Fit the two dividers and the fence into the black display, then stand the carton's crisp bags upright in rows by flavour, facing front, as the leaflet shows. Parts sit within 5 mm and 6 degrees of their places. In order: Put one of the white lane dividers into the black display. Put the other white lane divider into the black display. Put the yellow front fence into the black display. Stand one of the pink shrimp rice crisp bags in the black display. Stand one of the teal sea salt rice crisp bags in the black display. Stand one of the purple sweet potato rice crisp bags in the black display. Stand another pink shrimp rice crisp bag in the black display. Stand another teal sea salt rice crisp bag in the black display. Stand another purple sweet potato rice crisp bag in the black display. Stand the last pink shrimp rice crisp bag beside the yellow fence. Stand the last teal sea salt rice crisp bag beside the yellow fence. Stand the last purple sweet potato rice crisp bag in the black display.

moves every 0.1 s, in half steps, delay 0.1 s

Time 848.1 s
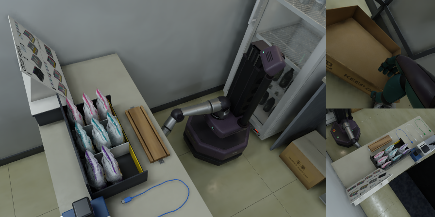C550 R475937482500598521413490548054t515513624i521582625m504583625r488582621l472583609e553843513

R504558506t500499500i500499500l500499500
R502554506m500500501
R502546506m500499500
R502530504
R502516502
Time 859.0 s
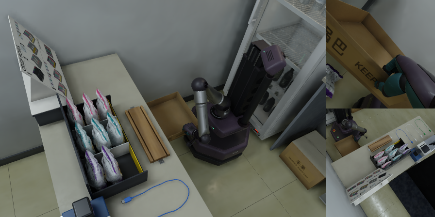C550 R570877504492592538440465572000t515538624i521552626m504550625r488549621l473550609e579772522

R502452502e500454498
R502446502e502448500
R500438502e506444504
R500440500e506446502
R500444500e502450500
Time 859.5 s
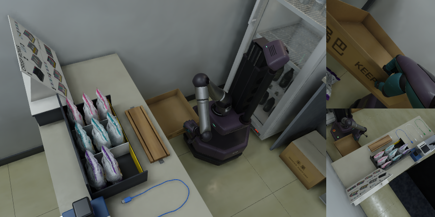C550 R570867504492592538440465572000t515538624i521552626m504550625r488549621l473550609e579763522

R502450500e500452498
R500454500e498454496
R500452502e498454496
R500450502e498452496
R502446502e500450498
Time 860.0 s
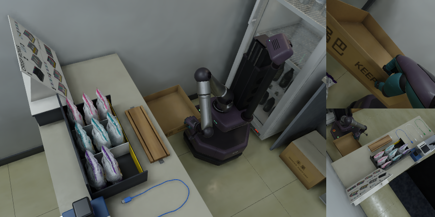C550 R570856504492592538440465572000t515538624i521552626m504550625r488549621l473550609e580752523

R502448500e500450498
R500450500e500452498
R500452500e500454498
R500454502e498456496
R500454502e498454496
